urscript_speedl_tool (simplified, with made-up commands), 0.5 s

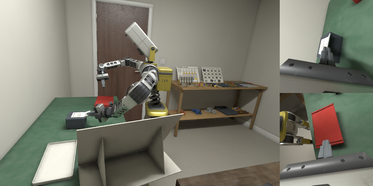R -318 354 1379, 23 77 -59, -97 17 -16, 0. L -309 430 923, -89 28 35, 32 94 7, 0. Base. Camera 517, 2 28 96, 100 -6 0

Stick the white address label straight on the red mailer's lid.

right: speedl(in_tool([0.000, 0.000, 0.000, 0.00, 0.00, 0.00]), a=5)
right: rq_move(255)
left: speedl(in_tool([0.013, -0.036, -0.021, 0.00, 0.00, 0.00]), a=5)
left: rq_move(255)
set_base([0.000, 0.000, 0.000])
